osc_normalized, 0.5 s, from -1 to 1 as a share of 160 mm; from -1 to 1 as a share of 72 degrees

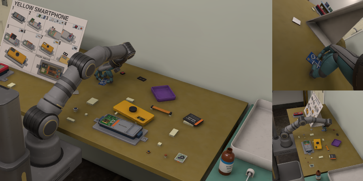R 551 49 -2, 0 0 -100, -11 99 0, 17, tips 14 18 91, 14 58 92, 5 37 54. Base. Camera -825 -854 991, 75 40 -53, 50 -87 6

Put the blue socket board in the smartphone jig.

[-0.006, -0.021, 0.121, 0.000, 0.000, -0.017, 0.95, 0.000, 0.000, 0.000, 0.000, 0.000, 0.000, 0.000, 0.000, 0.000, 0.000, 0.000, 0.000]
